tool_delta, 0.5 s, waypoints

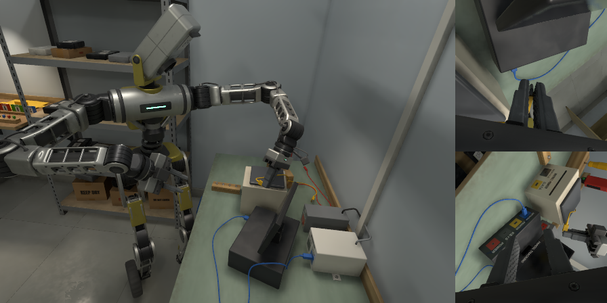R -122 463 639, 68 61 39, 25 -71 66, 33. L 166 505 714, -35 88 -31, -66 -47 -59, 8. Base. Camera 697, 3 47 88, 100 -5 0

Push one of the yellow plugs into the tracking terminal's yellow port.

R495510535500500500500 L436601553478521469492 B500500500
